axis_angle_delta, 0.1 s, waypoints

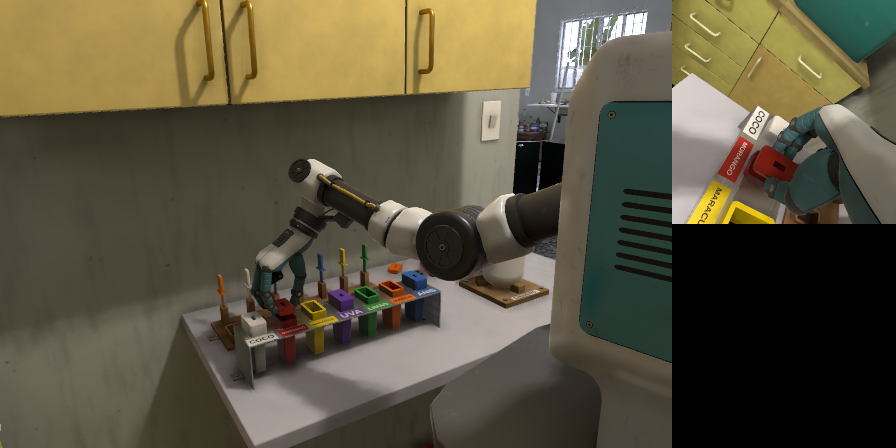R 616 -21 122, -1 3 -100, 18 98 3, 26, tips 16 25 124, 24 66 125, 7 66 125, -10 43 56, -22 41 51. Base. Camera -95 414 517, 75 -60 -28, -63 -77 -3

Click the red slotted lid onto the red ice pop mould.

position: 0.1 0.0 -1.3; gripper: 1.2; thumb: 0.4 3.5 -1.4; index: -0.3 -1.8 -0.6; middle: -0.1 -1.6 -0.7; ring: 0.0 0.0 0.0; little: 0.1 -0.1 0.1
base: 0.0 0.0 -0.1
